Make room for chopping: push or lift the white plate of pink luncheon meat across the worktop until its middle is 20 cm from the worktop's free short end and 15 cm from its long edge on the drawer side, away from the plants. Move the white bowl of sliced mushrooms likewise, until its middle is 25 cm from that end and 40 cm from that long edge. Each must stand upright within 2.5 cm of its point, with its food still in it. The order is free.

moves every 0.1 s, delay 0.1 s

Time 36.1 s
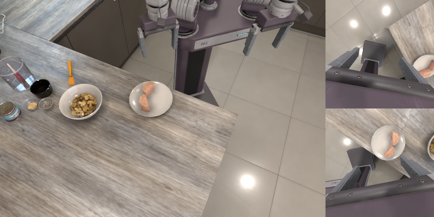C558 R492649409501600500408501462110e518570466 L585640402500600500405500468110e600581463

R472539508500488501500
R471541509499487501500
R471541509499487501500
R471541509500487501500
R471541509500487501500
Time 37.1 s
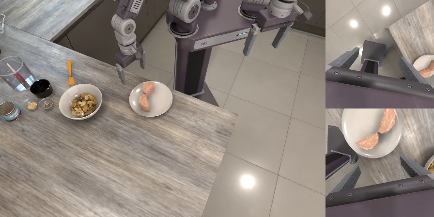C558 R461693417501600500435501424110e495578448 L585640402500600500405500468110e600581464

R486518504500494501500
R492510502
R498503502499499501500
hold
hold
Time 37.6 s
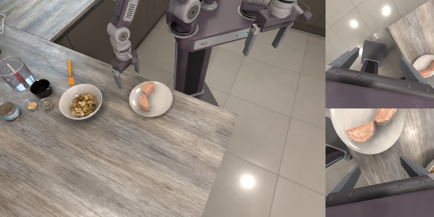C558 R456700419500600500441500419110e487583445 L585640402500600500405500468110e600581464

hold
hold
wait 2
R501498501
hold
hold
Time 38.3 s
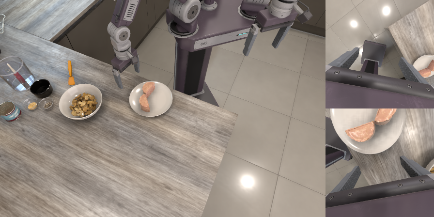C558 R456700419500600500441500419110e488583445 L585640402500600500405500468110e600581464

R501500500
R502506500
R503514501
R504524501
R505530499
R509528496
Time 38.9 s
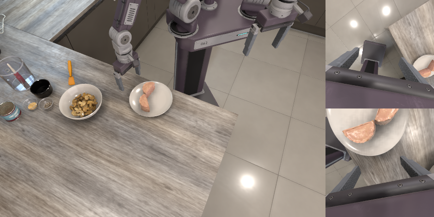C558 R456706419500600500441500419110e485586442 L585640402500600500405500468110e600581464

R513522493501501501500
R515511491
R516503490
R519499487499500500500
R524499484
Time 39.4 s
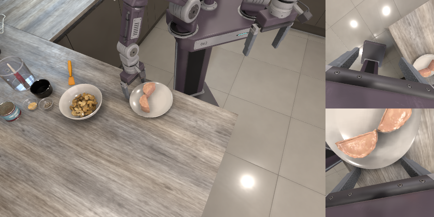C558 R462716414499600501440501420110e484591435 L585640402500600500405500468110e600581464

R528499481
R531499479
R531499478
R531499478
R531499478
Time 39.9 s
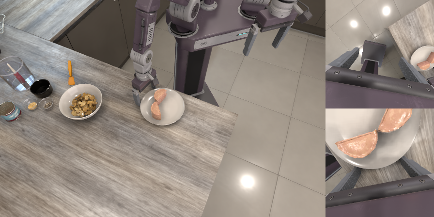C558 R477716404499600501440500420110e493591428 L585640402500600500405500468110e600581464

R531499478
R531499478
R531499479
R530500480
R528500481
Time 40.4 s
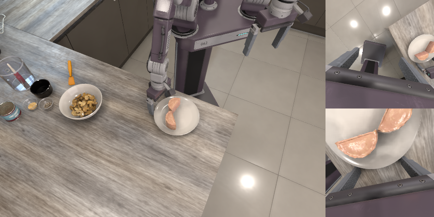C558 R493716391499600501440500420110e504593421 L585640402500600500405500468110e600581464

R522499486
R514499491
R507499496
hold
hold
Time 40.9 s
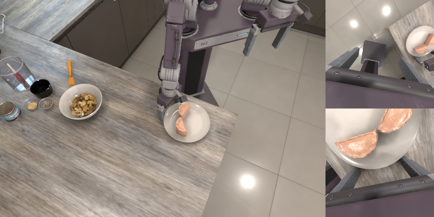C558 R503716384499600501440500420110e510595418 L585640402500600500405500468110e600581463

hold
R495496505
R487492509499500500494
R477485512498502501500
R468479512498504503484
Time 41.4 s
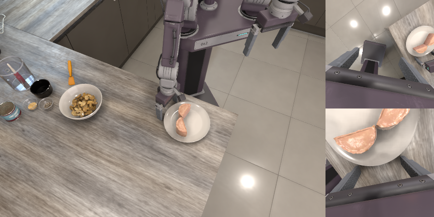C558 R500715386500600500440500420110e508593420 L585640402500600500405500468110e600581464

R462473512497505504500
R458471511496506505489
R455473510496507506500
R453477510496507506489
R450482510496507506500
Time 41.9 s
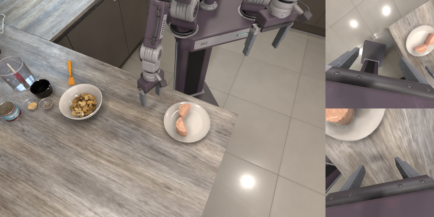C558 R480702391493600494433491427083e502585432 L585640402500600500405500468110e600581464

R448487511495508506488
R447492512495508507500
R446495511495508507489
R446497511495509507500
R447498512495508507487
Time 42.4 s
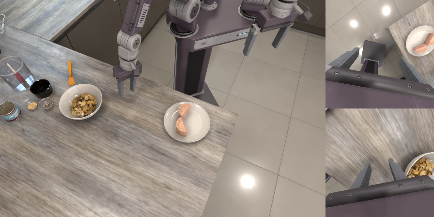C558 R452696397482597486425477438049e493583439 L585640402500600500405500468110e600581464

R451498511495507507500
R457498510496507506500
R468498507497505504500
R479499505498503503500
R490499503499502502500
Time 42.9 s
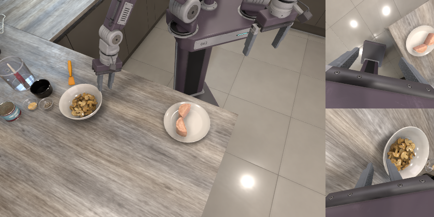C558 R428696402471594482420466450036e484587443 L585640402500600500405500468110e600581464

hold
hold
hold
R498506499500500501496
R495514498500500501488
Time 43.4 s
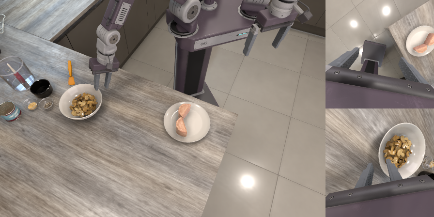C558 R425696402469593482420464452036e483587443 L585640402500600500405500468110e600581464

R492520497
R492523497
R493520497
R495515499
R497507500
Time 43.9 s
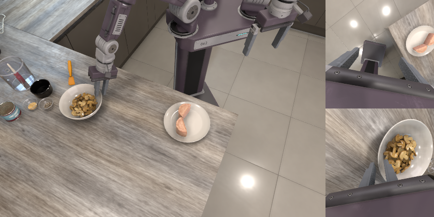C558 R421706400469593482420464451024e477595439 L585640402500600500405500468110e600581464

R500502501
R501499501
R501499501500500500476
hold
hold
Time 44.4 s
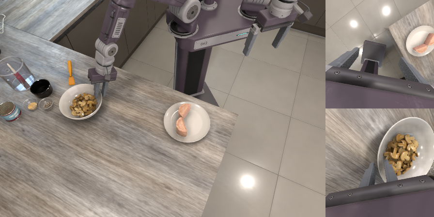C558 R421709400469593482420464452024e475597438 L585640402500600500405500468110e600581464

hold
hold
hold
hold
hold
hold
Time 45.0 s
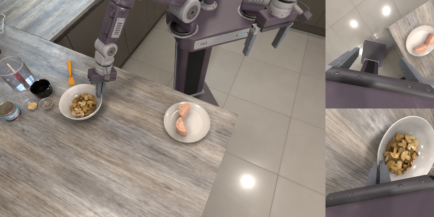C558 R421709400469593482420464452005e475597438 L585640402500600500405500468110e600581464

R506496496
R511494491
R518494485
R525495479
R532495474498500502500
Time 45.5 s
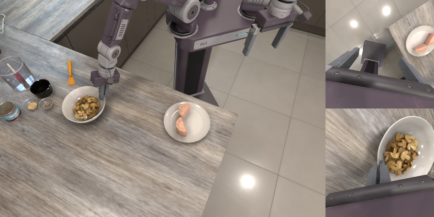C558 R426708396470594483420466451005e478596436 L585640402500600500405500468110e600581464

R537495470
R538496468
R539498468498499501500
R538498468
R538497468
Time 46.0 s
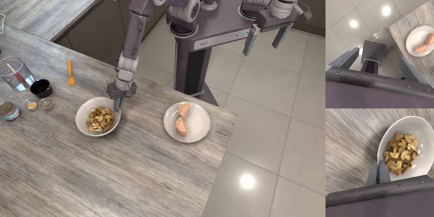C558 R446708379469593482420465451005e489595427 L585640402500600500405500468110e600581464

R538496468
R538496468
R538497468
R538497468
R538497468
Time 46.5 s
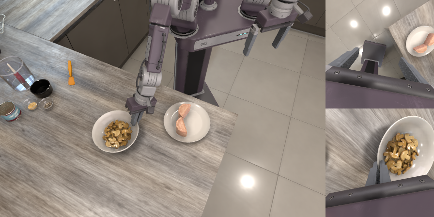C558 R467708361469594483420465452005e501599417 L585640402500600500405500468110e600581464

R538497468
R538497468
R538497468
R538496468
R537497469
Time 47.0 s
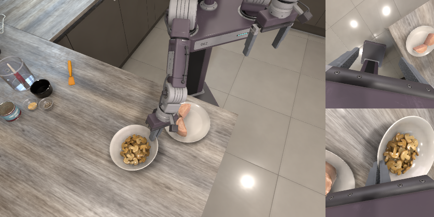C558 R487708344469594483420465452005e513607409 L585640402500600500405500468110e600581464

R532497473
R526498478
R519499484
R512501490
R506501496
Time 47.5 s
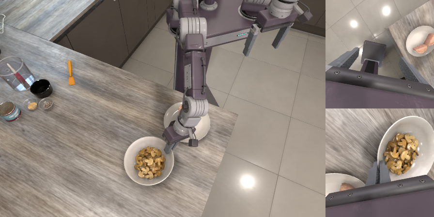C558 R501709331469593482420464452005e521620403 L585640402500600500405500468110e600581464

hold
hold
R501497501
R501497501499500501500
R500498501499500501500
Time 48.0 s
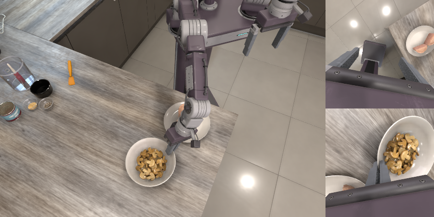C558 R502709331469593481420464452005e522621403 L585640402500600500405500468110e600581464

hold
R501497502
hold
hold
hold
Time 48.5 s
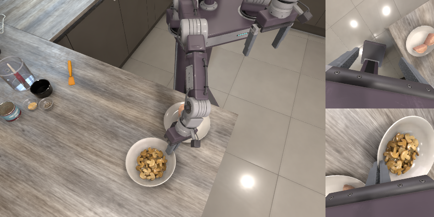C558 R502709331469593481420464452005e522621403 L585640402500600500405500468110e600581464

R501497501499500501517
R500499501500500500500
R500501500
R500502501
hold
hold
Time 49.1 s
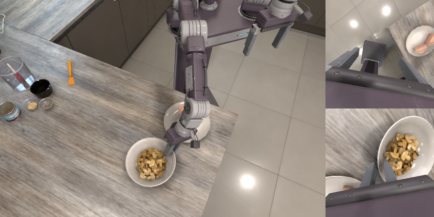C558 R502709330469593481420464452022e522622403 L585640402500600500405500468110e600581464

hold
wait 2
R501495502
R503489503500500500504
R506479506
R509470508500500500524
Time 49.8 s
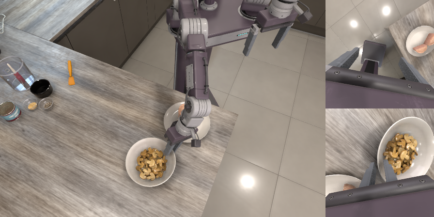C558 R503707331469593481420464452026e522620403 L585640402500600500405500468110e600581464

R509462510
R506456513501500500516
R503457514
R501461513500501500507
R501469510
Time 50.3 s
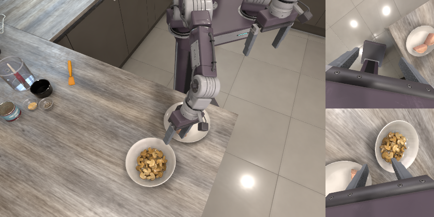C558 R506686336469593481420464452071e524606409 L585640402500600500405500468110e600581464

R501478507
R501488505
hold
hold
hold
hold
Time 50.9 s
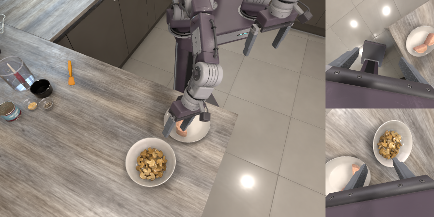C558 R506679338469593482420464452070e524600413 L585640402500600500405500468110e600581464

hold
R501498503
hold
hold
hold
R500499501
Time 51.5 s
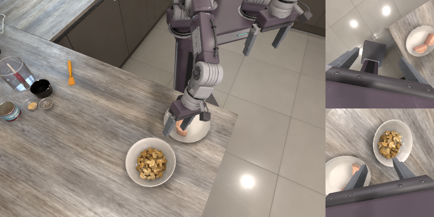C558 R506678339469593482420464452070e524599413 L585640402500600500405500468110e600581464

hold
hold
hold
hold
hold
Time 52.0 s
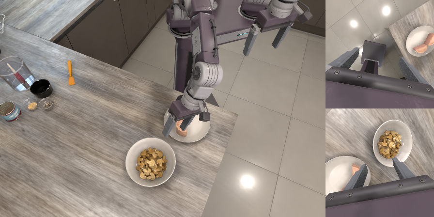C558 R506678339469593482420464452070e524600413 L585640402500600500405500468110e600581464

done
